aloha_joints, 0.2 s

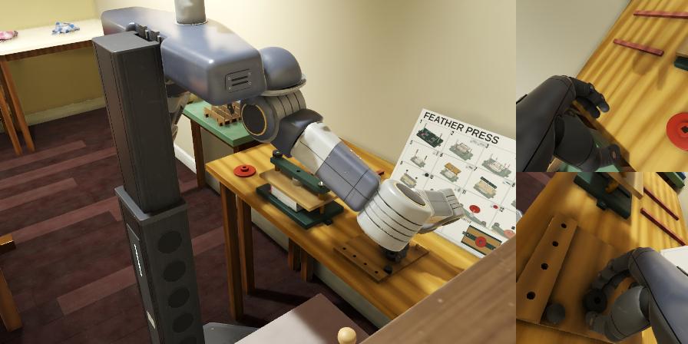R joints 79 69 -116 79 114 -56 -93, 385 -309 23, 0 0 -100, 17 99 0, 26, tips 15 24 124, 24 66 125, 6 64 125, -10 40 66, -21 39 59. L joints 91 33 -51 112 60 -101 -35, 370 372 203, 0 0 -100, -91 42 0, 44, tips 15 -17 124, 24 -76 125, 6 -77 125, -10 -41 66, -21 -39 59. Torso joints 645. Base. Camera -395 -868 807, 48 72 -51, 82 -57 -3
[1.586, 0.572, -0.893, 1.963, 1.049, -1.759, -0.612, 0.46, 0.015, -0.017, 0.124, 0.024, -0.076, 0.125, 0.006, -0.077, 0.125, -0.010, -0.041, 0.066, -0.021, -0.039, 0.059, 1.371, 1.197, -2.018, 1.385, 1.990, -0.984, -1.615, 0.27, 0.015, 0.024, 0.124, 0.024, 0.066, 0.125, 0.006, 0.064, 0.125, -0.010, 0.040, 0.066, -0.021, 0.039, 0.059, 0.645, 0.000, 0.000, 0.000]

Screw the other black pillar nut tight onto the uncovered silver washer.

[1.586, 0.572, -0.893, 1.962, 1.049, -1.759, -0.613, 0.46, 0.015, -0.017, 0.124, 0.024, -0.076, 0.125, 0.006, -0.077, 0.125, -0.010, -0.041, 0.066, -0.021, -0.039, 0.059, 1.363, 1.212, -2.021, 1.402, 1.997, -0.985, -1.610, 0.10, 0.016, 0.035, 0.122, 0.023, 0.062, 0.124, 0.006, 0.057, 0.123, -0.010, 0.040, 0.063, -0.021, 0.039, 0.056, 0.645, 0.000, 0.000, 0.000]
